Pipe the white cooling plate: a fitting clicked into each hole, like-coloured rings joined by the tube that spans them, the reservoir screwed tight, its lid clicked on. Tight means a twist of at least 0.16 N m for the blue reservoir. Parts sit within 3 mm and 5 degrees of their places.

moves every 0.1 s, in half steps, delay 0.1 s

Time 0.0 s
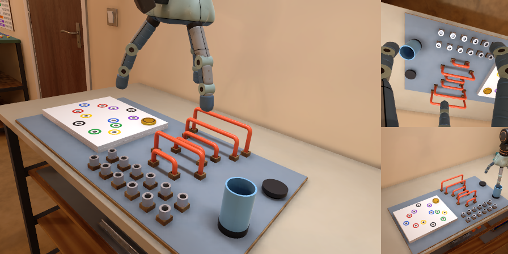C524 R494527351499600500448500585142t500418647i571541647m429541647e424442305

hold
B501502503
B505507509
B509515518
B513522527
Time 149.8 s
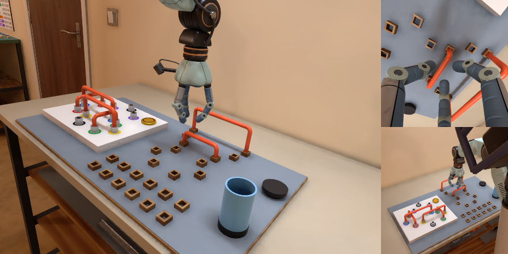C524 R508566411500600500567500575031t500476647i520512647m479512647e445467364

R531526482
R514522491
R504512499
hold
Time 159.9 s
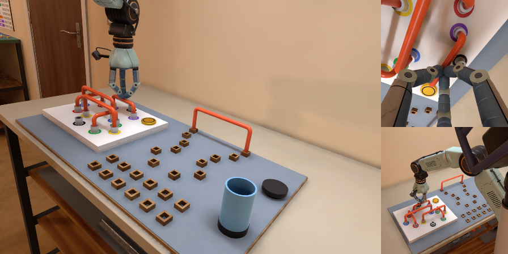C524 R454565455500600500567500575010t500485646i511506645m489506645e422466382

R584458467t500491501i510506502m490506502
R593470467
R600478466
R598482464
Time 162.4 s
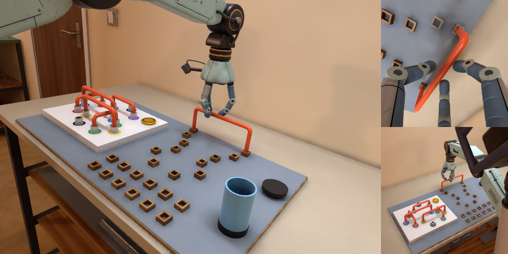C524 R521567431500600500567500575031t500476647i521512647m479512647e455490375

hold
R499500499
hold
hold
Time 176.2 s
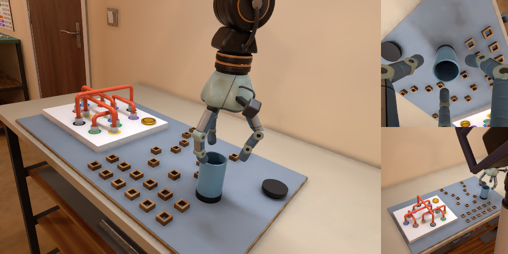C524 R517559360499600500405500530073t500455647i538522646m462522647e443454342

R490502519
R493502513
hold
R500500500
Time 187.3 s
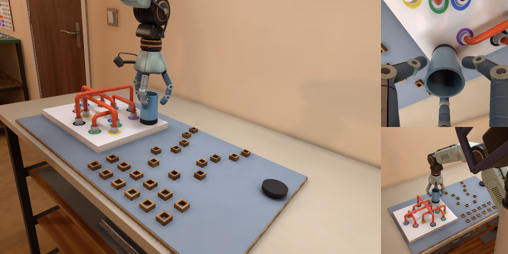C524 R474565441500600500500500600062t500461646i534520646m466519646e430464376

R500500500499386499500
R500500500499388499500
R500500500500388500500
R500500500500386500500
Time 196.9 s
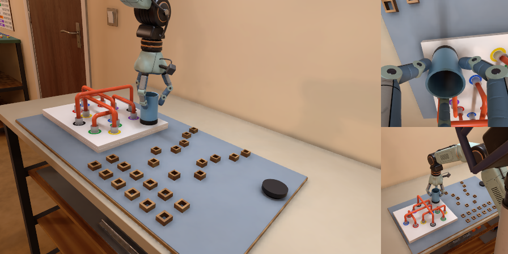C524 R474566441499600500400499499049t500469647i530516647m471517647e430464376

R500500500500604500500
R501500501500606500500
R500500503501606501500i482492494m516490494
R500500503501606501500
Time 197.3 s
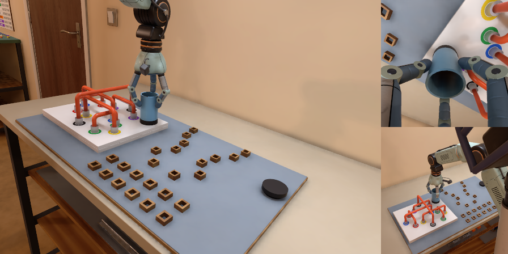C524 R474566441500600500429500571047t500470646i529515646m472516646e430465376

R501500501500608500500i481493493m515491494
R501500501500604500500
R500500503501604499500
R501500501503606500500
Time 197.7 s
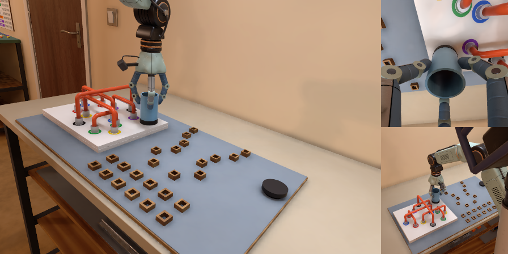C524 R474566440500600500503500600047t500469646i529515646m472516646e430465376

R503500503503606500500
R503500503500608500500
R503500503500606500500
R503500503503604500500
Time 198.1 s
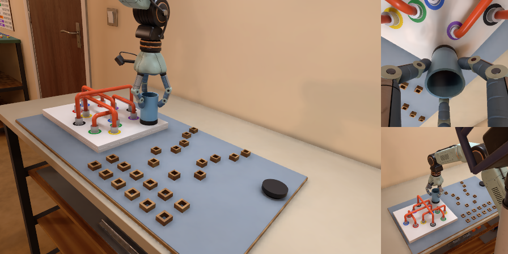C524 R473566441500600499574500567047t500469646i529514646m472515646e430465376

R503500503503608500500
R503500500501606499500i482494494
R503500500500608500500
R504500501501608501500
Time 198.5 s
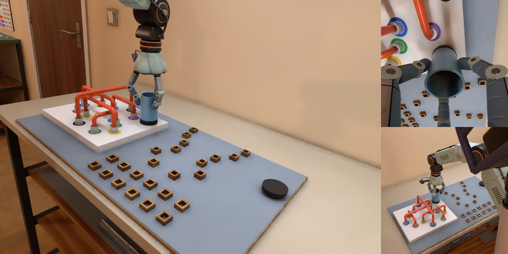C524 R473566441500600500600500493047t500469646i528515646m472515646e430465376

R504500501501606499500
R503500500501606499500
R503500500501604499500i484493494m518494494
R503500500500608500500
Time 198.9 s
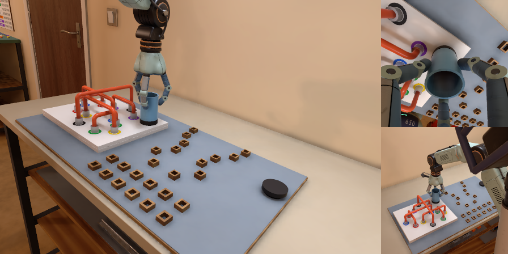C524 R474566441500600500563500423047t500469646i528515646m471515646e430465376

R503500500500606500500
R503500500501606499500
R501500499501598499500
R501500499500562500500
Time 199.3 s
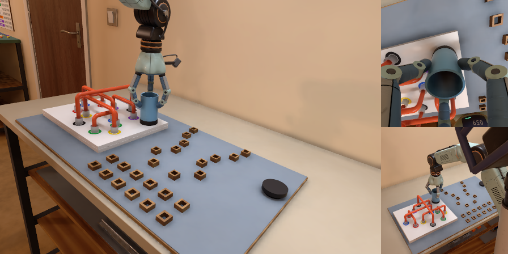C524 R474566441500600500489500401047t500469646i528515646m471516646e430465376

hold
hold
hold
Rt500506499i491496498m509496498
R501498499500496500500t500501500i499500500m501500500
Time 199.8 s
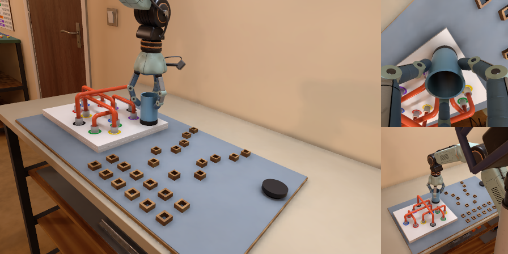C524 R474566441500600500471499404048t500469646i528515646m471516646e430465376

R501500499500492500500t500498500i502501500m498501500
R501500499500480500500t500496500i503502500m497502500
R500500500500442500500t500494500i505503500m496503500
R500500500500404500500t500494500m497504500
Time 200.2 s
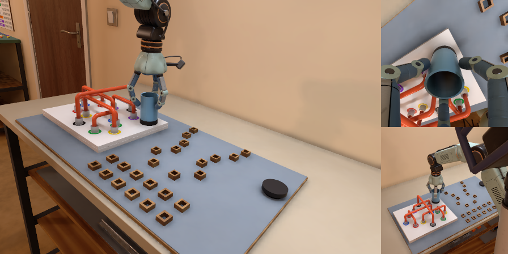C524 R474566441499600500492500400055t500465646i531517646m468517647e430465376

R500500500499388499500t500496500m498502500
R500500500499386499500
R499500501500386500500
R500500500500386500500
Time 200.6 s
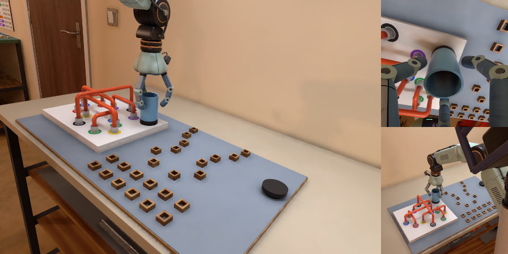C524 R474566441500600499571499429062t500461646i534519646m466519647e430465376

R500500500500384500500
R500500500500384500500
R500500500500386500500
R500500500499384499500
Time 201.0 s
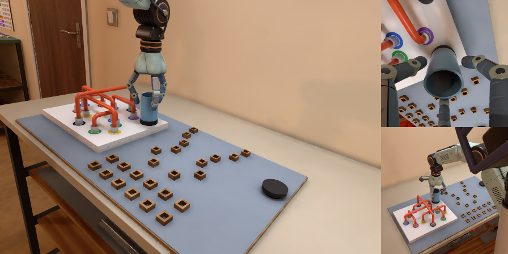C524 R474566441500600500600500510062t500461646i534519646m466519647e430465376

R500500500499386499500
R500500500499384501500
R500500500499384501500
R500500500499386499500
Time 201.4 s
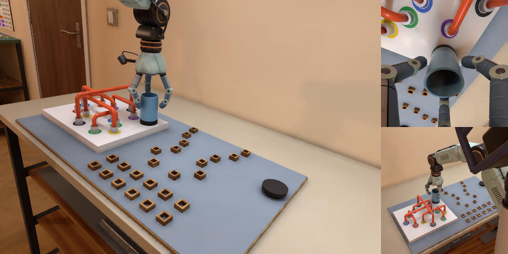C524 R474566441500600500556500583062t500461646i534519646m466519647e430465376

R500500500499386499500
R500500500500386500500
R500500500500386500500
R500500500499384499500
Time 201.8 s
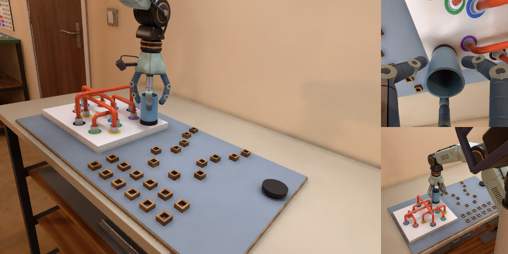C524 R474566441500600501462499593062t500461646i534519646m466519647e430464376

R500500500499384499500
R500500500499392499500
R500500500500436500500
R500500500500478500500
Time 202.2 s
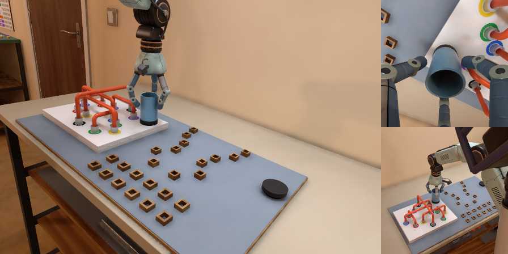C524 R474566441500600500416500554062t500461646i534519646m466519647e430465376

hold
hold
Rt500504500i496498500m505498500
hold
R500500500500502500500t500504500i496498500
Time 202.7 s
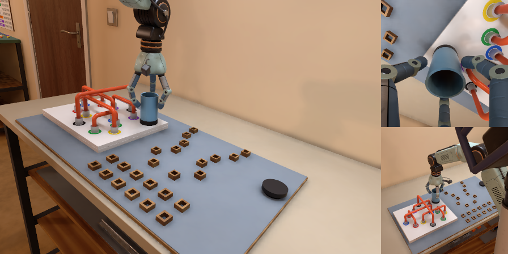C524 R474566441500600500415500553056t500464646i531518646m469518647e430465376

R500500500500512500500t500504500i496498500m504497500
R500500500500546500500t500504500i500501500m504497500
R500500500500582500500t500504500i500501500m504497500
R500500500501596501500t500504500m499500500
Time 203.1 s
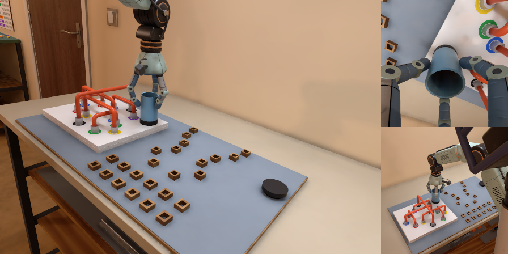C524 R474566441500600500437500578051t500467646i531517647m472517647e430465376

R500500500501600501500t500504499i492496498m506496498
R500500500500602500500t500509497i486492495m512493495
R499502501500602500500t500513496i481489493m518490493
R499500501501602501500
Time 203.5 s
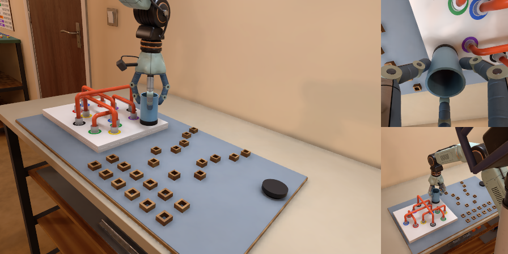C524 R474566441500600500509500600048t500468646i530516646m473515646e430465376

R500500500501600501500t500513496m516492494
R501500501501602501500
R500500503501598499500
R500500503501580499500
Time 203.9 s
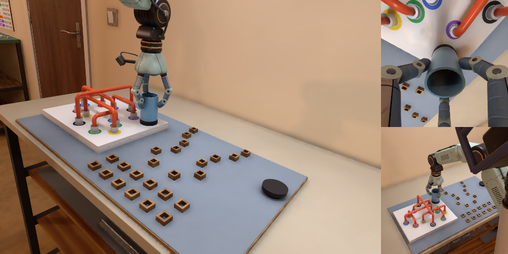C524 R474566440500600500575500566048t500468646i529516646m473515646e430465376

R500500503500562500500
R500500503501552501500
R500500503503550500500
R501500504501550499500
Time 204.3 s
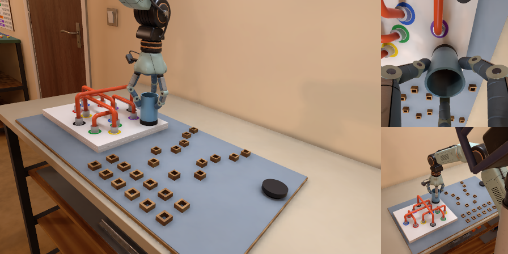C524 R474566440500600500596500528048t500468646i530515646m474516646e430465376

R501500504501548499500
R501500504501536499500m513490494
R501500504500524500500
R501500501500496500500i480495494m511488495
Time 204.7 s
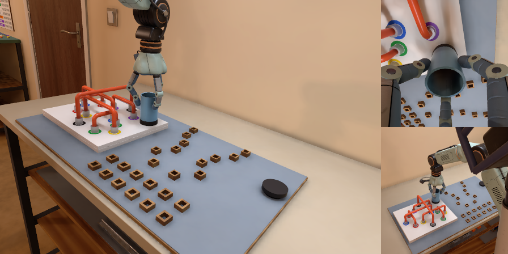C524 R474566440500600499600500502048t500468646i532513646m476518646e430465376

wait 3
Ri480495494m511487495
Rt500509497i486496496m508491496
Rt500503499i496499499m502497499
Rt500499500i501501500m499501500
Rt500497500i503502500m497502500
Rt500495500i504503500m494503500
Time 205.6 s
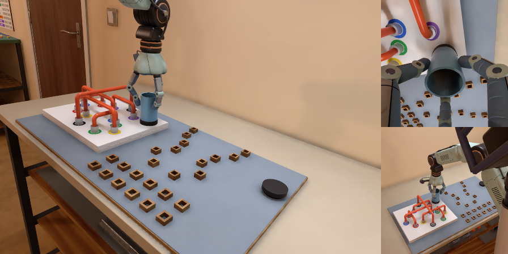C524 R474566440500600500600500508051t500466647i532514646m474517646e430465376

Rt500493500i505505500m492503500
Rt500495500i502504500
Rt500498500i500503500m496501500
R500496500
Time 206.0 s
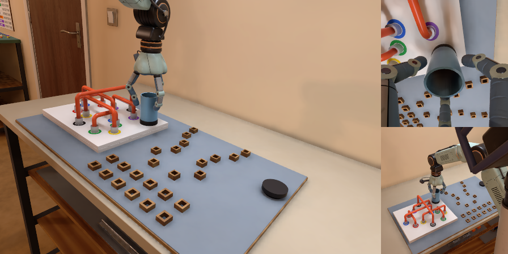C524 R474566440500600500600500507064t500460647i536519646m467520646e430465376

R500480500
R499458499i499500500
R503432497
R512420487
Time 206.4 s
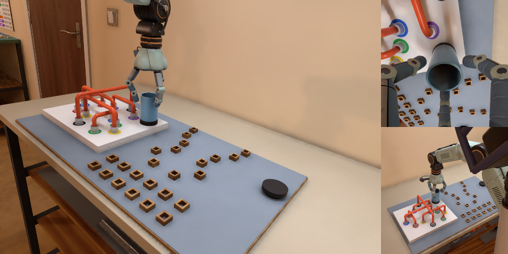C524 R474560440500600500600500507064t500460647i535520646m466520646e428462374

R539438463
R564464442
R577486432
R578500431
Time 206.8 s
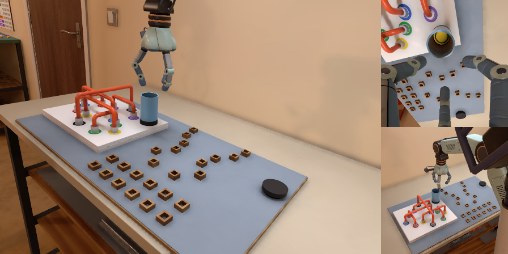C524 R484548431500600500600500507064t500460647i535520646m466520646e431458367

R575508431
R577512429
R577516429
R578518431
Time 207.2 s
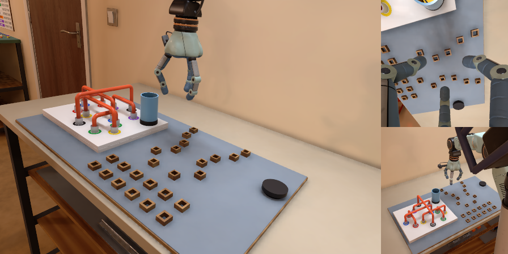C524 R501550416500600500600500507064t500460647i535520646m466520646e439460362

R577520432
R574524432
R574526432
R574526432500498497500
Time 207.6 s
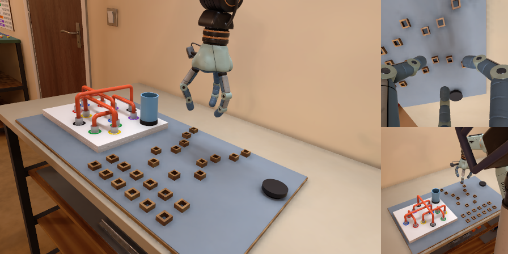C524 R518555401499600500600501507064t500460647i535520646m466520646e448465358

R574528432
R572530434
R572534434500500500500
R572536434
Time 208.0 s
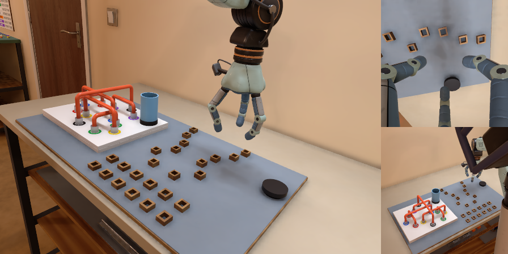C524 R534561386500600501600500508064t500460647i535520646m466520646e459474353

R571538435
R565540441
R556544451
R540542464
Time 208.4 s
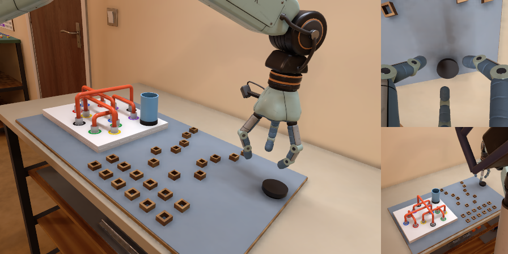C524 R549570372499600501600501508064t500460647i535520646m466520646e469487348

R519536483
R506526494
hold
hold
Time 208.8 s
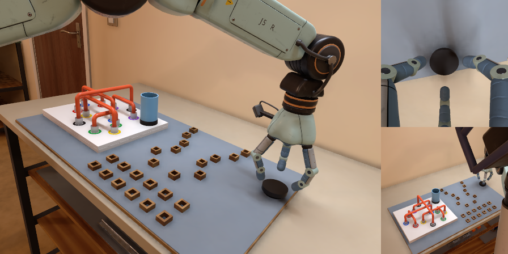C524 R553577369500600501600500508064t500460647i535520646m466520646e472492347

R500500503
hold
hold
R501500501
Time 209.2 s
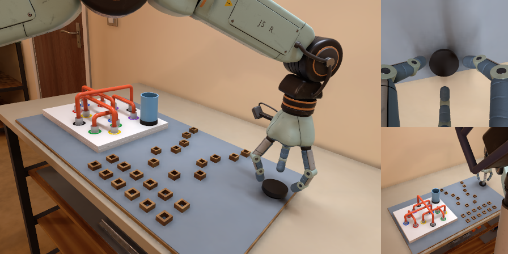C524 R553577369500600501600500508064t500460647i535520646m466520646e472492347

hold
hold
R499502501
R496514501
R496526501
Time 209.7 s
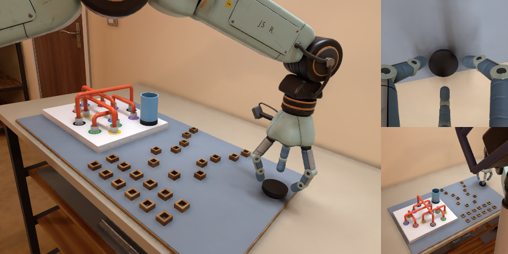C524 R553578369500600501600500508064t500460647i535520646m466520646e472492347

R496530501
R499530501
R500522500
R500512500
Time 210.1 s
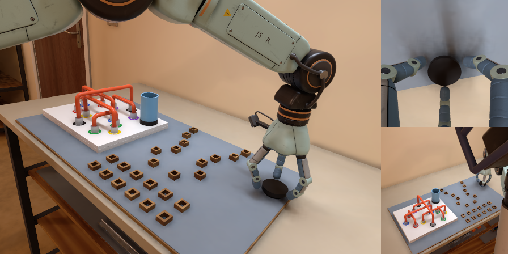C524 R552584370500600500600500508064t500460647i535520646m466520646e472494347

R500504500
hold
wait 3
R501500499
R500498497
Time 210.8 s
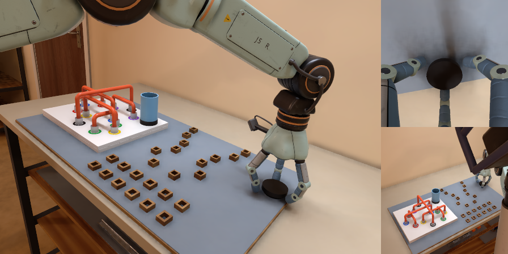C524 R552585369500600501600500508064t500460647i535520646m466520646e472494347

hold
hold
hold
Rt500505500i496498500m504497500
hold
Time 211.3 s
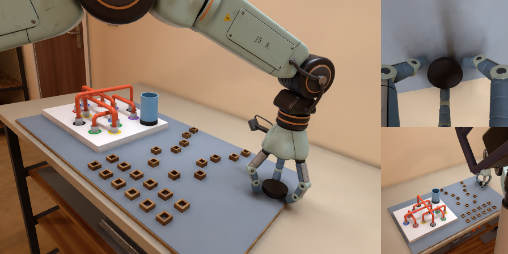C524 R552585369500600501600500508062t500461647i534519646m466520646e472494347

Rt500505500i496498500
Rt500505500i496498500m504497500
Rt500505500i496498500m504498500
Rt500502500i499500500m499500500
Rt500504498i494497498m506497498
Rt500509497i488493496m513493496
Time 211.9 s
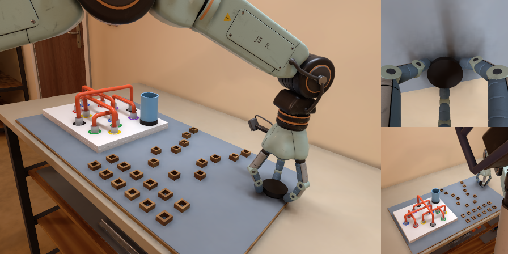C524 R552585369500600501600500508053t500467647i530518647m469518647e472494347

Rt500513495i483490493m518490493
Ri484490494m517490494
hold
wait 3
R500490500
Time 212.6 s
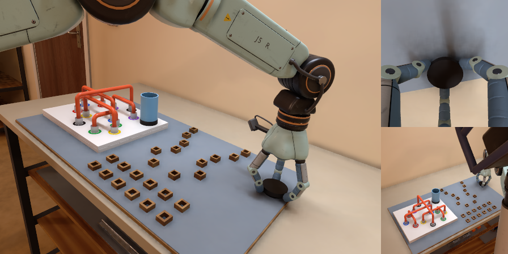C524 R552585369500600501600500508050t500468646i529517646m471517646e472494347

R500472500
R492452509
R476436522
R457432539
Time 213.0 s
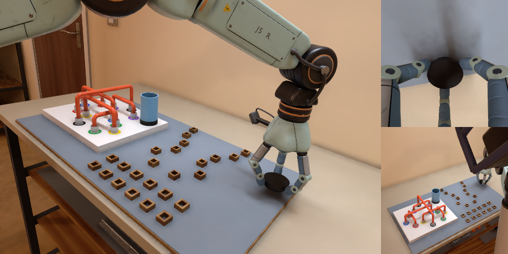C524 R551577371500600501600500508050t500468646i529517646m471517646e469488348

R439442555
R429456565
R426464568
R425466569
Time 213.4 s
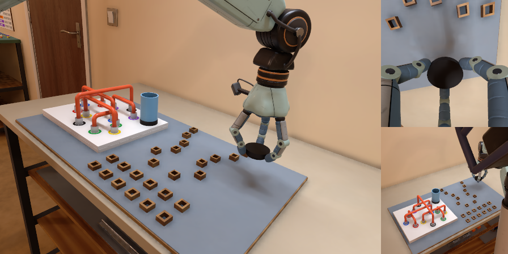C524 R535564385501600500600499508050t500468646i529517646m471517646e458474353

R425468569
R425470572
R425472572
R423474571
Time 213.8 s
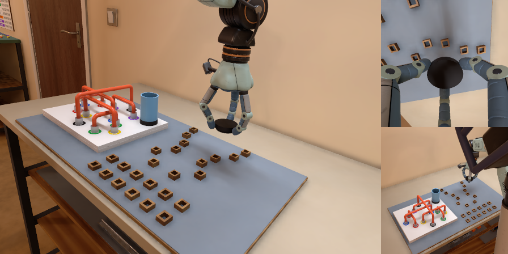C524 R521558398501600500600499508050t500468646i529517646m471517646e447465359

R423476571
R422478572
R423478571
R423480571
